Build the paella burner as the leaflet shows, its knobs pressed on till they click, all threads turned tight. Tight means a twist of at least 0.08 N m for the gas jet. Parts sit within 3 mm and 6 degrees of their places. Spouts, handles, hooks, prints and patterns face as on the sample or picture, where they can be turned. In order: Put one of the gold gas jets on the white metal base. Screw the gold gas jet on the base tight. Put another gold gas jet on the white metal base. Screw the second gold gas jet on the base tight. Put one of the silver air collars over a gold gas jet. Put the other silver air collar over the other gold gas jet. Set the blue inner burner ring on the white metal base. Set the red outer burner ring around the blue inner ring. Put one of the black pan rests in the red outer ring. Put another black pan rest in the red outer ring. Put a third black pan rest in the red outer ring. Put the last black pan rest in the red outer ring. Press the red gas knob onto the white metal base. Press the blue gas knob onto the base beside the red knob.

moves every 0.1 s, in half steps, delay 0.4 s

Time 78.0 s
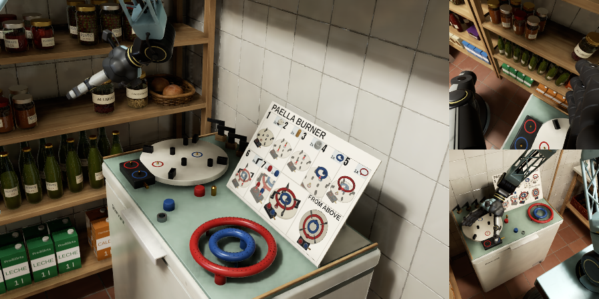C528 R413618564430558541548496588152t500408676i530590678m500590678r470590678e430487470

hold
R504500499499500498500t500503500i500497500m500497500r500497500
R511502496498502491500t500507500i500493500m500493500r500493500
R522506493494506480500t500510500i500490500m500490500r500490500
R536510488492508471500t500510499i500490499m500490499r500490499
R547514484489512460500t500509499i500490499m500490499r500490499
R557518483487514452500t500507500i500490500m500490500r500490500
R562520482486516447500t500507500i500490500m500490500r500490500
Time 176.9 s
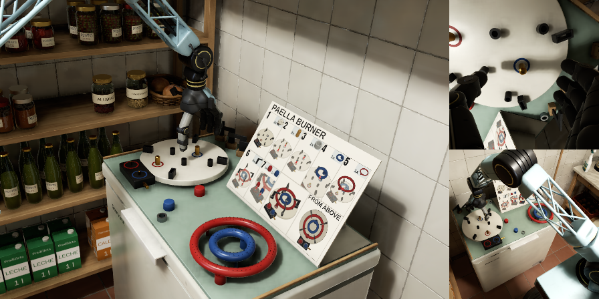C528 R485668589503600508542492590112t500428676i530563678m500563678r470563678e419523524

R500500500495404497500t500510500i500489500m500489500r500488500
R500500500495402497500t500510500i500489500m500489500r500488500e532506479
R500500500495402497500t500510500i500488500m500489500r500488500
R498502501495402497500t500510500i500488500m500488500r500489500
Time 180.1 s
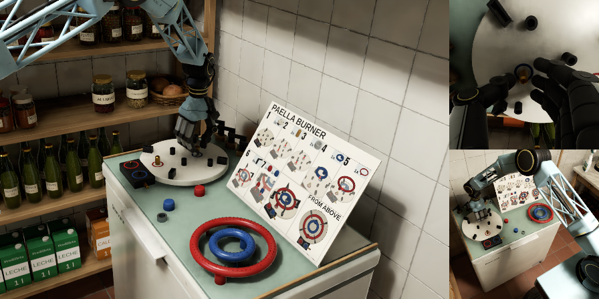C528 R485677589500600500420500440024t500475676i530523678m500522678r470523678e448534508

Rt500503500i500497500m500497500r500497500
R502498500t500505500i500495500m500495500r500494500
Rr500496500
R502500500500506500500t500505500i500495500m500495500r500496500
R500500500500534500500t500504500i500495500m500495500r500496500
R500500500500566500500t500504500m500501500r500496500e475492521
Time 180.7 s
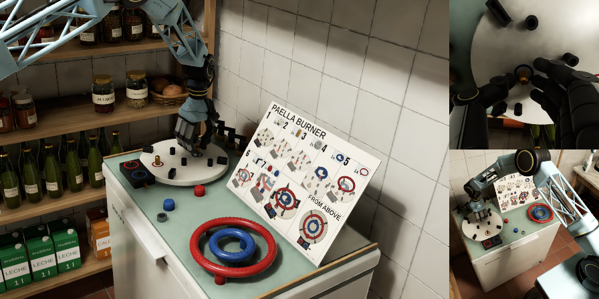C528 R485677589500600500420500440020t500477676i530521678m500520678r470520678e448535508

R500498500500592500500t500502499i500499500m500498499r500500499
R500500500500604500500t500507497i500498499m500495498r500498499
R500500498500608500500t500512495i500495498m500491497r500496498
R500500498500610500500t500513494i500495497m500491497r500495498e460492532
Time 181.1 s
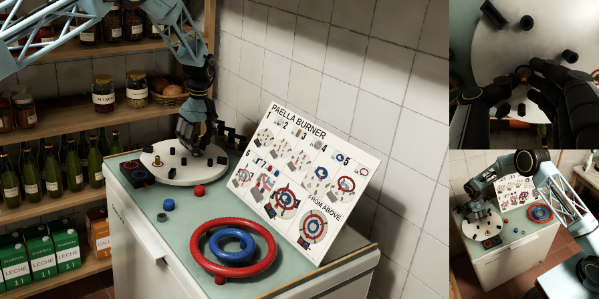C528 R486677589500600500409500458013t500481676i530515678m500517679r470516678e446534510

R499498498500610500500t500513495i500495498m500490497r500495499
R499498498500610500500m500489496
R498498500500608498500
R498498500500608498500m500488496
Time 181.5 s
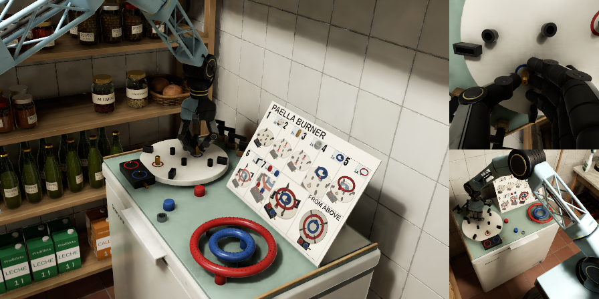C528 R486678589499600500405499530010t500484675i530511676m500518678r470512676e439533516

R498498500500608498500i500499500m500487496e453500532
R498498500500610500500t500512495r500499500
R498498501500610500500
R498498501500608500500
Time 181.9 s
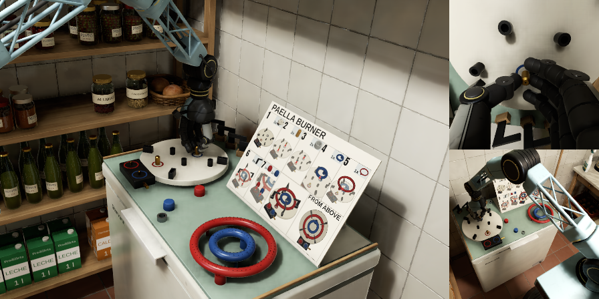C528 R486678589500600500451500587010t500484675i530508675m500518678r470509676e431532521

R500498502500606498500e455508533
R500498502500606498500
R500498502500604500500
R500500500502604500500t500513495m500487496
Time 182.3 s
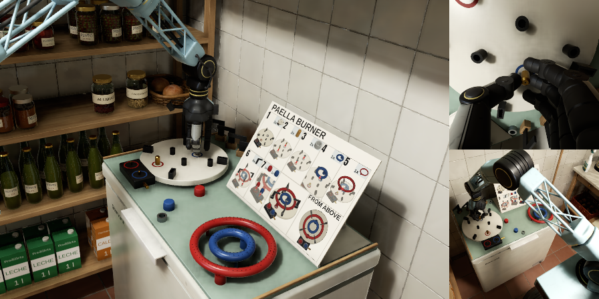C528 R485678589500600500525500597010t500484675i530507675m500518678r470508676e423533527

R500498500500604500500i500499500e459518527
R500498500500602500500
R502500500500600500500t500512495
R502500500500600500500t500511496i500500501m500488496
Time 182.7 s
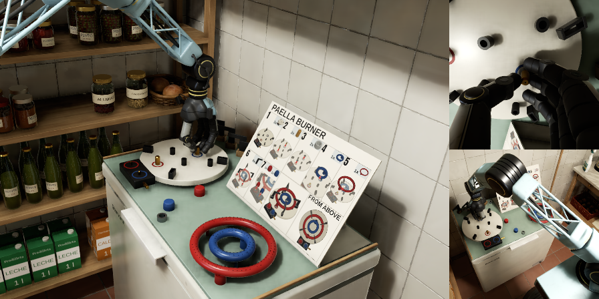C528 R485678589500600500583500556010t500484675i530507675m500517679r470508676e415535533

R502500500500600500500t500510496i500501501r500501500
R502500500500600500500t500508497i500502501m500490497e463524524
R502500499500598498500t500507497r500502501
R502500499500598500500t500506498i500502501m500491497r500502501
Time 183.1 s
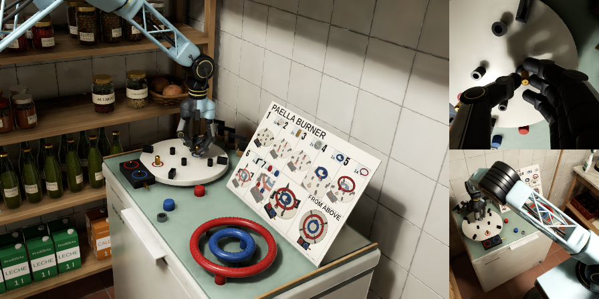C528 R485678589500600500599500489010t500484676i530507675m500518679r470508676e408539538

R502500499500596500500i500502501
R500500498500596500500t500505498
R500500498500596500500m500492498r500502501e473528518
R500500498500598500500t500505498i500502500
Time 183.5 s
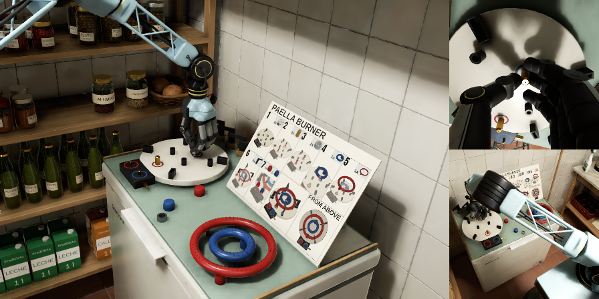C528 R485678589500600500570500428011t500484676i530508676m500518679r470510676e402543542

R500500500500596500500t500505498m500492497
R500500498500594500500m500493497
R500500498500586500500m500492497
R500500498500558500500t500507498i500499500e486518509
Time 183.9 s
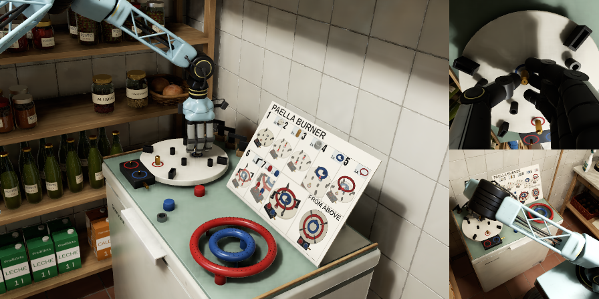C528 R485678589500600500510500401011t500483676i530510677m500517679r470512677e397549546

Rt500509497m500491497r500499500
R500500500500504500500
Rt500508497
Rt500507497m500492497
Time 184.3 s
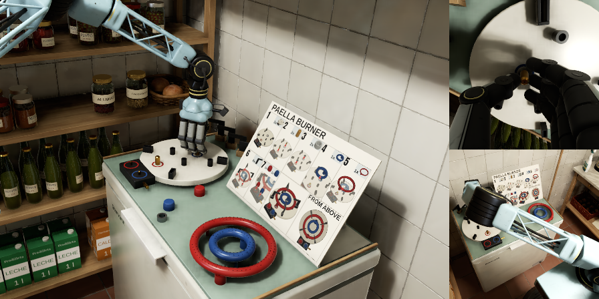C528 R486678589500600500454500411011t500482676i530511677m500517679r470512677e394552548

Rt500504499m500496499
R499500498500498500500t500501500m500499500
R499500498500482500500t500499500i500501500m500501500r500501500
R499500498500452500500r500502500
R500500498500426500500t500499499i500502500
R500500498500410500500i500502500m500501500r500502500e517480490
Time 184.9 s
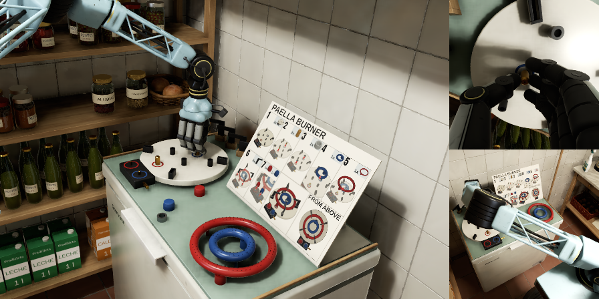C528 R486678589500600500454500411012t500482676i530510677m500518679r470511677e393553548

R500500500500406500500t500496499i500505500m500505499r500505500
R498500500500404500500t500492499i500510500m500506499r500509500
R500498498500404500500t500494500i500509501m500504499r500508501
R502498499500402500500t500497500i500507501r500506501
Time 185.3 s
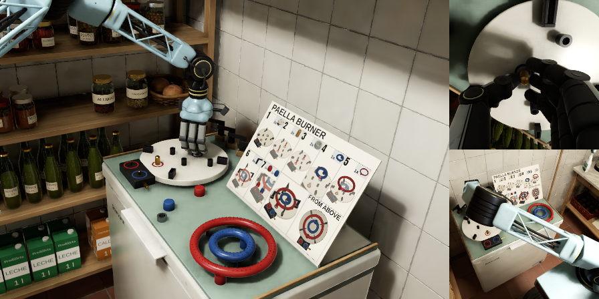C528 R485678589500600500488500401014t500480676i530512677m500518679r470513677e396550546

R500500498498402500500
R500500500498404500500e522480485
R498498500500404500500
R500498498500402500500
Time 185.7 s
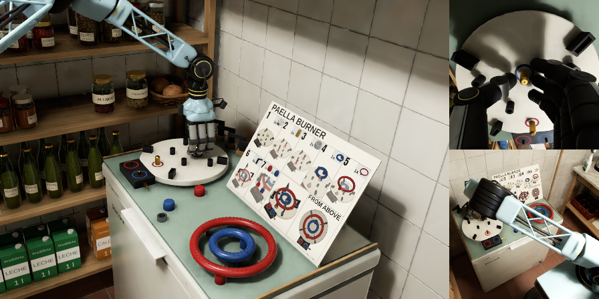C528 R485678589500600500559500419026t500474676i530521677m500523678r470521678e401544543

R500498498500400502500
R502500499500400502500e532484479
R500500498500400500500
R500500500500398500500
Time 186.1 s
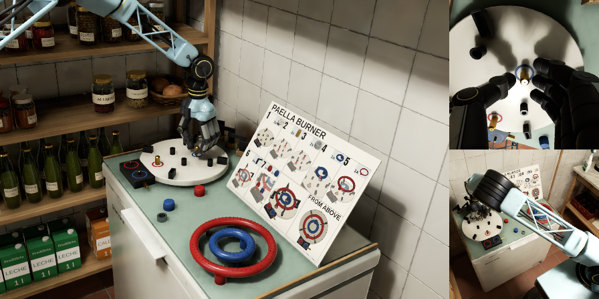C528 R485678589501600500594499466026t500474676i530523678m500523678r470523678e406540539

R500498500500396500500
R502500499500396500500
R502500499500396500500
R500498498498396500500
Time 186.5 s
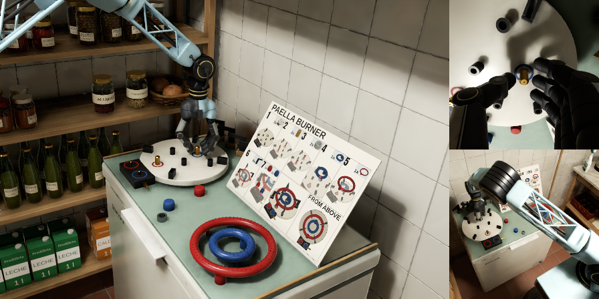C528 R485678589501600500594499534026t500474676i530523678m500523678r470523678e413536535

R500500500498396500500e534494477
R500500500500396500500
R500500500500396502500
R502498499500394502500
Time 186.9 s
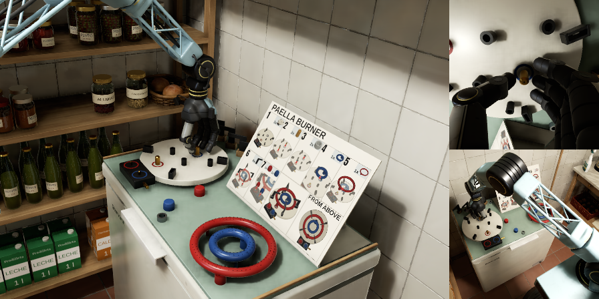C528 R486678589500600501548499588026t500474676i530523678m500523678r470523678e421533529

R502500500500392500500e537498474
R500500502500390500500
R498500500500390500500
R500500500500392500500
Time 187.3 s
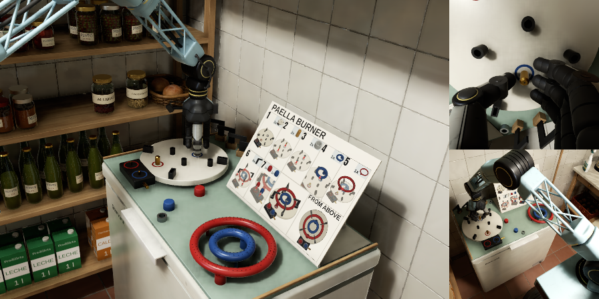C528 R486678589500600500477500597026t500474676i530523678m500523678r470523678e429532523

R502500499500392500500
R500500500498390500500
R500500500500390500500
R500500502500394500500e533510475
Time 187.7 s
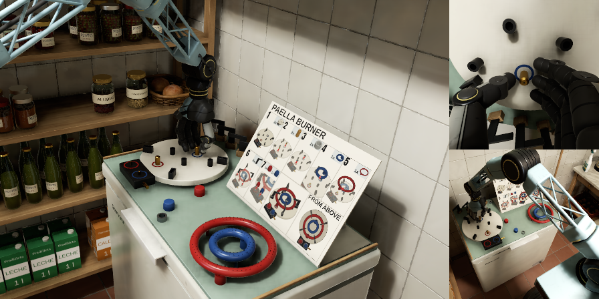C528 R486678589500600500416500555026t500474676i530523678m500523678r470523678e436532517

R500500500500402500500
R498500501500418500500
R500500500500452500500
hold
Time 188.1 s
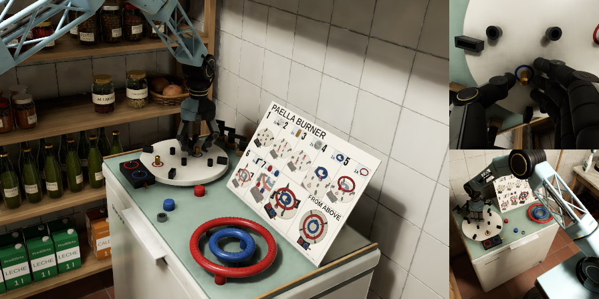C528 R486678589500600500402500482026t500474676i530523678m500523678r470523678e444533511

hold
R498500500m500499500r500499500
R498500500t500504500i500497500m500496500r500496500
Rt500507500i500493500m500495500r500495500
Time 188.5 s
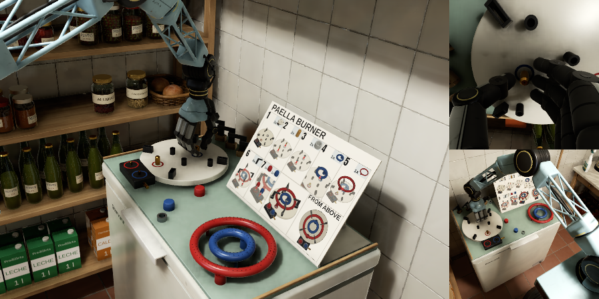C528 R486678589500600500421500439026t500474676i530523678m500523678r470523678e447535508

R498498500500506500500t500505500i500496500m500495500r500495500
R500500498500534500500t500505500i500496500m500495500r500495500
R500500498500566500500t500505500i500496500m500495500r500495500
R500500500500592500500t500501500i500500501m500499500r500499500
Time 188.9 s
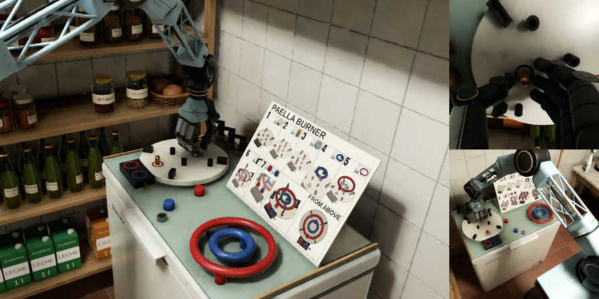C528 R485678589500600500420500440020t500477676i530520678m500520678r470520678e447535509

R500500500500604500500t500506497i500498499m500497498r500498498
R500500500500608500500t500511495i500496498m500494497r500496498e459492534
R500500498500610500500t500514494i500494497m500492497r500494498
R498498500502610500500
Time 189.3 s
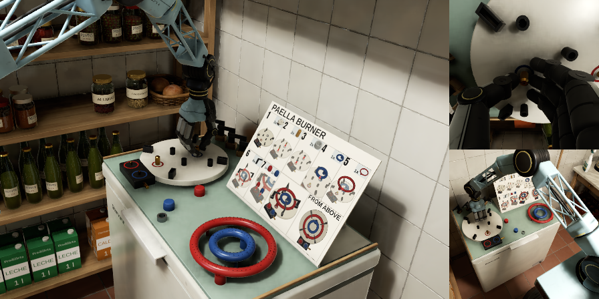C528 R485678589500600500406500466013t500481676i530516678m500517679r470515678e444533511

R498498500502610500500i500497499m500490497
R498498500500608500500t500512495i500498500r500498499e455498533
R498498500500608500500
R498498500500608500500m500489496
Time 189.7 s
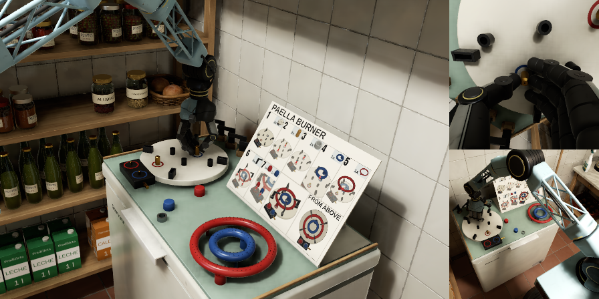C528 R486678589500600500408500539011t500483675i530512676m500517678r470510676e436532517

R498498500500610500500t500512495i500499500r500499500
R498498501500610500500
R498498501500608500500m500488496
R498498501500606500500e453510532
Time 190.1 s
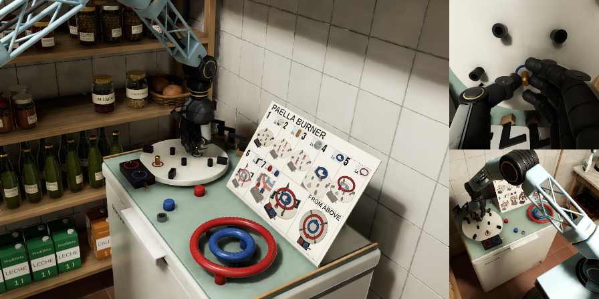C528 R486678589500600501460499592010t500484675i530509675m500518678r470508675e428532523

R498498501500606500500
R498498501500604498500
R500498500500604500500
R500498500500604500500
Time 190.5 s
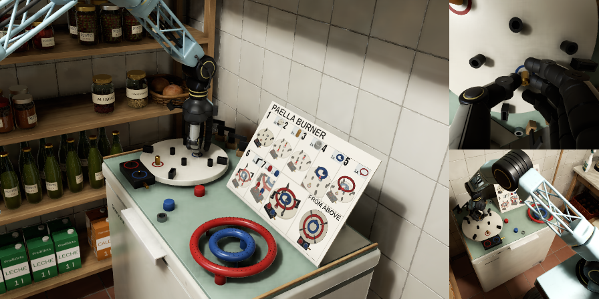C528 R485678589500600501534500594010t500484675i530509675m500518678r470507675e421533529

R500498500500602500500
R500498500500600500500e461522528
R500498500500600500500
R500498500500600500500
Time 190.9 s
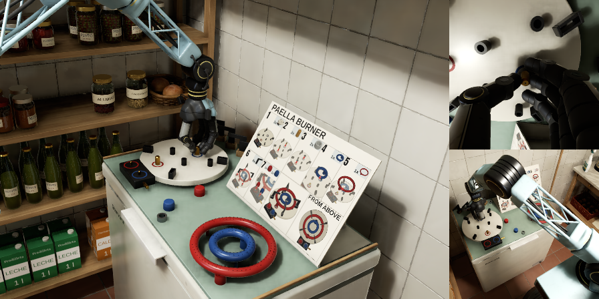C528 R485678589500600500588500548010t500484675i530509675m500518678r470507675e413536534

R500498500500600500500
R500498498500598500500
R500498498500598500500
R500498498500596500500e471526520
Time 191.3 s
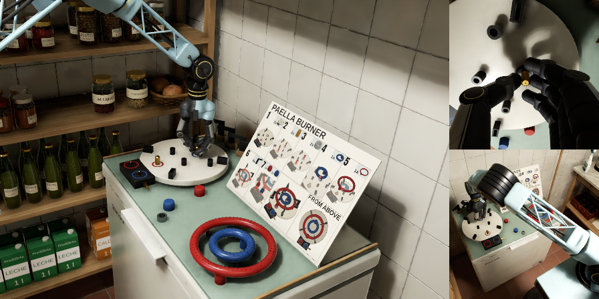C528 R485678589500600500598500480010t500484675i530509675m500518678r470507675e406541540

R500498498500596500500
R500498498500596500500
R499498498500598500500
R499498498500596500500e474524514
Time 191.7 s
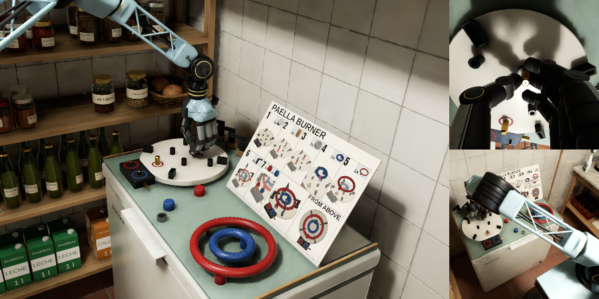C528 R485678589500600500563500423010t500484675i530509675m500518678r470507675e400545543

R499498498500594500500
R499498498500586500500t500512495i500499500m500487495r500499500
R499498498502558500500
hold
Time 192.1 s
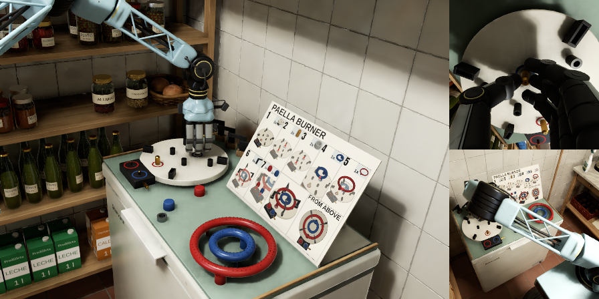C528 R485678590500600499502499400010t500484675i530509675m500518678r470507675e396550546

R497498497500504500500
hold
hold
Rt500507498m500493498
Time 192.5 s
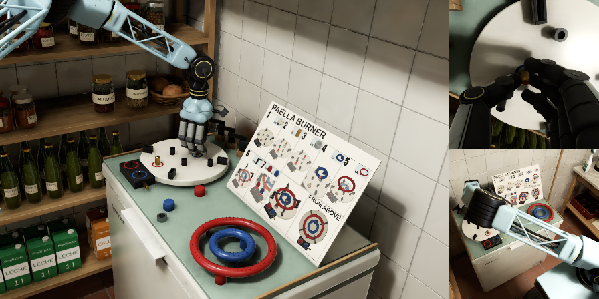C528 R486678590500600500454500411010t500484675i530508675m500518678r470507675e394553548

R497498497500492500500t500501500m500499500
R497498497500464500500t500499500i500501500m500501500r500501500
R497498497500434500500e510482492
R499500498500412500500t500500499i500502500m500501499r500502500
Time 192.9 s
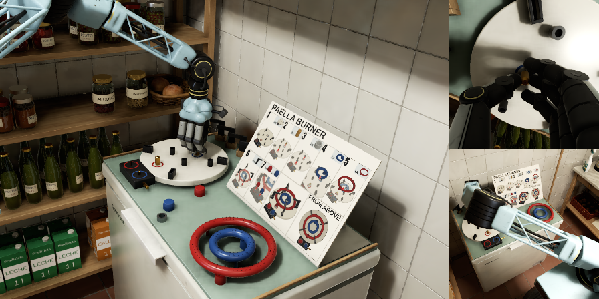C528 R486678590500600500453500412011t500484675i530508675m500518678r470506675e393553548

R499500498500404500500t500499499i500502500m500502500r500502500
R500500498500402500500t500496499i500505500m500505500r500505500e522478487
R499500498498404500500t500493500i500510502m500506500r500512502
R500500498498404500500i500511502m500503500r500512502
